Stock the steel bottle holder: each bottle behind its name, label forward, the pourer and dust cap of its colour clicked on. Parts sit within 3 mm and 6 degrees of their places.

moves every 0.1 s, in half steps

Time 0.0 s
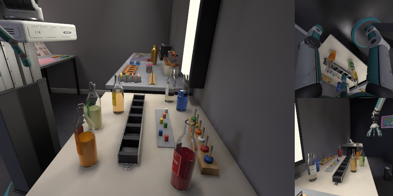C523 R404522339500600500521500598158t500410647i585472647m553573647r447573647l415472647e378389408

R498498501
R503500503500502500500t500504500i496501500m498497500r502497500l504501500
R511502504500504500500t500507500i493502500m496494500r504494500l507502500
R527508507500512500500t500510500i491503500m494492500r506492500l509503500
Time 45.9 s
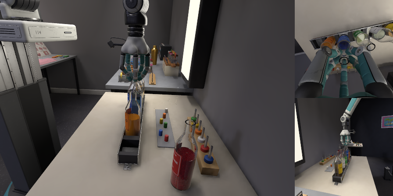C523 R489542400500600500593500537019t500480647i520493647m511514646r491513646l485495647e422406423

R497506499
R497506499
R497506499
R497506499
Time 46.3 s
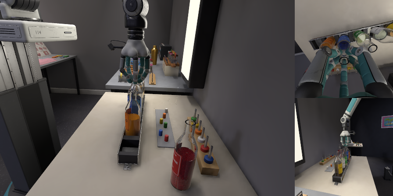C523 R489545400500600500593500537019t500480647i520493647m511514646r491513646l485495647e424407423

R497506499
R497506499
R498506501
R500506500
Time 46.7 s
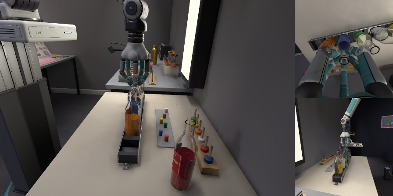C523 R489547400500600500593500537019t500480647i520493647m511514646r491513646l485495647e425408422

R499508498
R497508499
R497506499
R497506499
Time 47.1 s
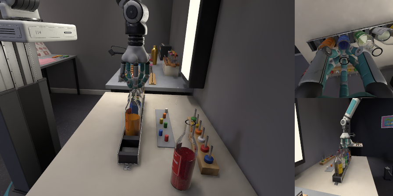C523 R489550400500600500593500537019t500480647i520493647m511514646r491513646l485495647e426410422

R497506499m490485490r507490493l519502489
R498506501
R500506500
R499504498
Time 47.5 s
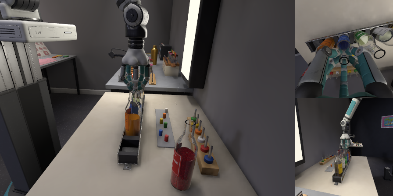C523 R490552400500600500593500537019t500480647i520493647m511514646r491512646l485494647e427411421

hold
hold
Ri483506491r507491494l518503490
Rt500506497i491503496m495493496r503495497l509501496
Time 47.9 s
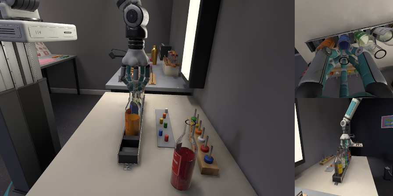C523 R490553400500600500593500537019t500480647i520493647m511514646r491512646l485494647e427412421

R497496499t500499500i499500500m500499500r500499500l501500500
R497494499i501500500m501500500r500501500l499500500
R497492499m501500500r500501500
R497484499t500500499i500500499m500501499r500501499l500500499
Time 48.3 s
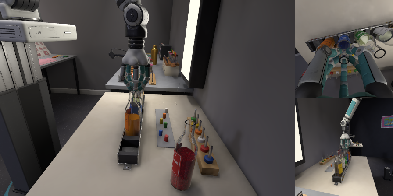C523 R490552400500600500593500537023t500478647i522493648m512515647r490514647l483494648e427411421

R497474499t500499499i501500499m500501499r499501499l499499499
R497456499t500495500i504498499m503505499r496505499l495498499
R496444500t500492500i508497499m506508499r493509500l489497499
R496454500t500492500i508497500m506509500r493509501l489497500
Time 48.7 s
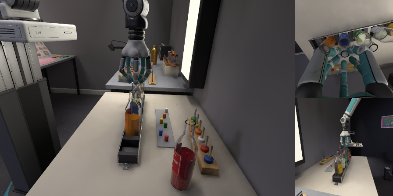C523 R489543400500600500593500537032t500474647i525492646m514519646r487518646l479493646e423406423

R498474501t500496500i505499500m504506500
R500488500i501500501m502502501
Ri499500500
Ri499500500
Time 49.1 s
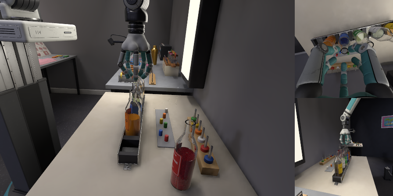C523 R490540400500600500593500537045t500470646i530490647m518525647r483524647l472490647e421405423

hold
B501499500
B506494500
B515485500
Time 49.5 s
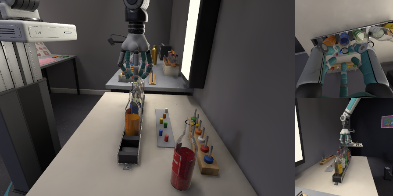C523 R490540399500600500593500537045t500470647i529490647m518525647r483524647l471490647e422405422

B526474501
B535466501
B539461501
B540461501
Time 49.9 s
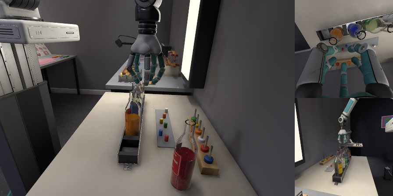C523 R501540382500600500593500537045t500470647i529490647m518524647r483524647l471490647e433405406

B537463501
B531469500
B522478500
B512489500
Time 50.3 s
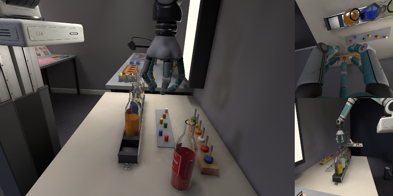C523 R512540365500600501593500537045t500470647i529490647m518524647r483524647l471490647e444404389

hold
hold
hold
hold
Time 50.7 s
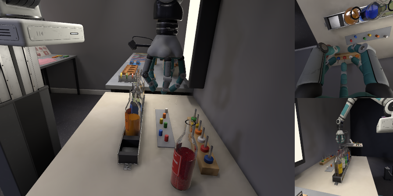C523 R512539366500600500593500538045t500470647i529490647m518524647r483524647l471490647e444404389

hold
hold
hold
hold
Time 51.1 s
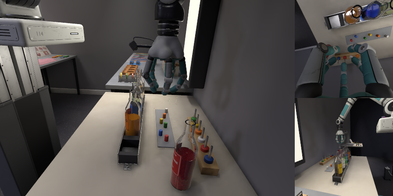C523 R513540365500600500593500537045t500470647i529490647m518524647r483524647l471490647e445405389

R502498490500498500500t500498500i501500500m500501500r499502500l498500500
R508498474500496500500t500497500i502499500m501502500r498503500l497499500
R519496445500490500500
R529494419500486500500
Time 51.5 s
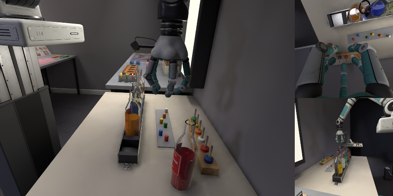C523 R516539359500600500591500541049t500467647i531490647m519526647r481526647l469490647e446407386

R535496405500484500500i501500500
R537498399499482498500
R534502405499482498500
R528508421500486500500
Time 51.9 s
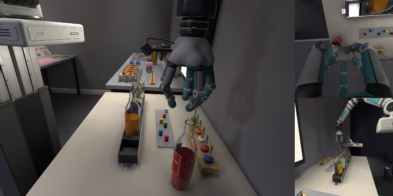C523 R524540338500600500585500553050t500467647i531490647m519526647r481527647l468490647e450417375

R517510450500492500500
R507510477499496498500
R501504493
hold
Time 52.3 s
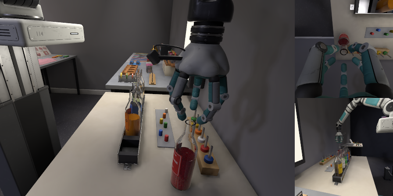C523 R527542331500600501582499557050t500467647i531490647m519526647r481527647l468490647e453422372

hold
hold
R498512501t500502500i498501500m499498500r501498500l502501500
R501528502498500501500t500505500i495502500m497496500r503496500l505502500
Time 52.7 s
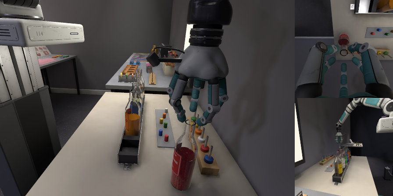C523 R527544331500600500583500556048t500468647i531490647m519526647r481526647l469490647e453423371

R501542502r503496500
R498548501t500505500i495502500m496496500r503496500l505502500
R498536501t500505500i495502500m496496500r503496500l505502500
R498518501t500505500i495501500m497496500r503496500l505502500
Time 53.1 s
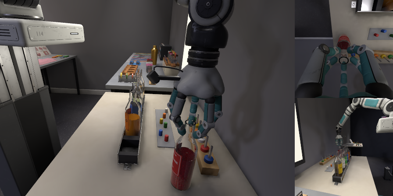C523 R527553331500600500583500556036t500474647i525492647m515521647r484521647l475492647e456428370

R498504501t500505500i495501500m497495500r503495500l505502500
Rt500505500i495501500m497495500r503495500l505502500
Rt500505500i495502500m497495500r503495500l506501500
Rt500505500i495502500m496495500r504495500l506501500
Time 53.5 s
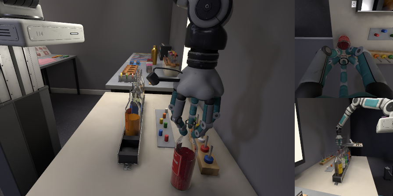C523 R527553331500600500583500556024t500480647i520494647m512516647r488516647l481494647e456428370

Rt500499500i494502500m496495500r504495500l506502500
Ri499500499m499499499r504495499l501500499
Rt500506497i492502496m496494496r504495496l507502496
Rt500512495i487505492m492490492r507491493l513505492
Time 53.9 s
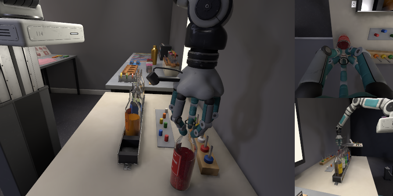C523 R527553331500600500583500556021t500480647i519493647m511514647r489514647l482494647e456428370

Rt500515493i481507489m489486490r510487490l518506490
hold
Rm490485490
R497488499i482505490
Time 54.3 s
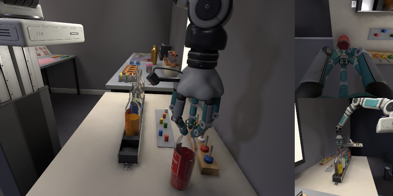C523 R527553331500600500583500557020t500481646i518495647m510514647r489513647l483495647e456429370

R496476502
R484450509500496500500
R468430521500494500500
R445430538500494500500
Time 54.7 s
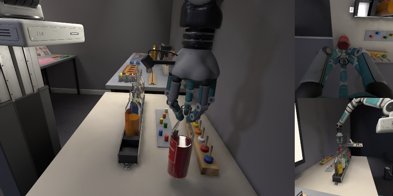C523 R522543334500600500581500559020t500481646i518494647m510514647r489513647l483495647e452420373

R427448551500492500500
R417470558500490500500
R415484559501492502500
R418490555501492502500m491485490l517503490
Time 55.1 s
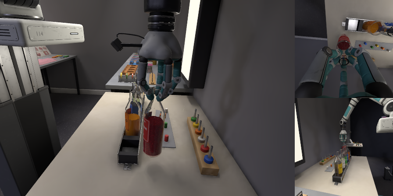C523 R504537347500600499577500564020t500481646i518494647m510514647r489513647l483495647e441404380

R422492551501492502500
R430496545501494502500
R442502537500496500500
R460506527500496500500
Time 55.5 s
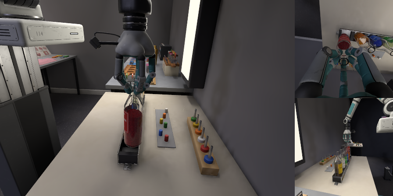C523 R490538356500600499574500567020t500481646i518494647m510514647r489513647l483494647e433397385

R474508516
R488506508
R495502502
hold
